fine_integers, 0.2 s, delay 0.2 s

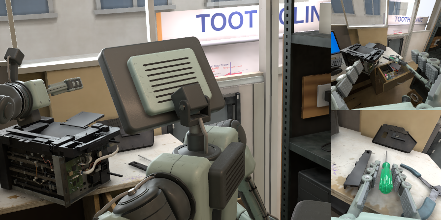R 475 -628 754, 88 -46 -10, -46 -89 0, 31. L 368 68 1216, 28 -95 -13, -92 -30 26, 116. Camera -230 761 1399, 42 -87 -26, -91 -42 -6
47534,-62848,75380,20582,-5045,18619,3131,36804,6781,121576,16125,-9082,11566,11600

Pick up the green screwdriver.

47549,-62880,75333,20579,-5040,18625,31,36791,6778,121583,16123,-9085,11567,11600
